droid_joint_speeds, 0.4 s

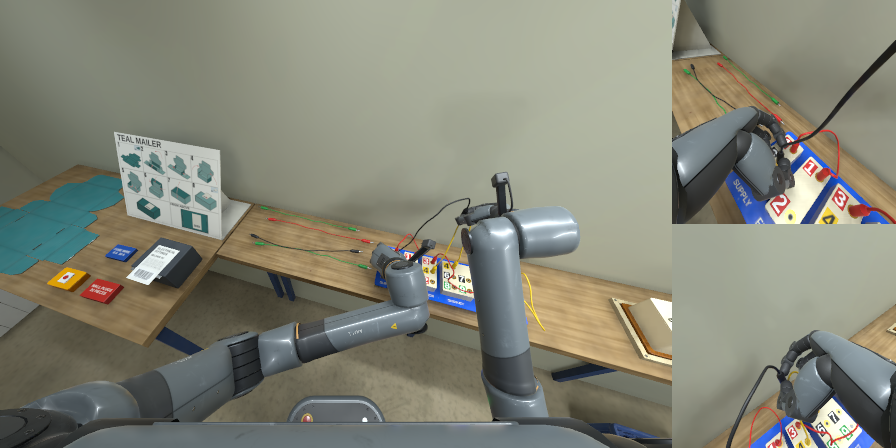R joints -2 14 0 139 -3 -90 89, 511 -311 227, 59 40 -70, 42 -90 -16, 0, tips 14 36 108, 25 56 110, 6 46 63, -14 43 56. L joints 28 -1 -68 88 -20 -85 140, 497 -178 66, 38 -55 -74, -68 -71 18, 5, tips 17 -32 108, 25 -63 109, 6 -44 74, -13 -40 65. Torso joints 719. Base. Head 0 48. Camera 129 1 622, 67 0 -74, 0 -100 0

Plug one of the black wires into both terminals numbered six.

[0.00, 0.00, 0.00, 0.00, 0.00, 0.00, 0.00, 1.00, 0.000, 0.000, 0.000, 0.000, 0.000, 0.000, 0.000, 0.000, 0.000, 0.000, 0.000, 0.000, -0.02, 0.03, 0.01, 0.06, 0.00, -0.02, -0.02, 0.95, 0.000, 0.000, 0.000, -0.001, 0.003, 0.000, 0.000, 0.000, 0.000, 0.000, 0.000, -0.003, 0.000, 0.000, 0.000, 0.000, 0.00, 0.00]
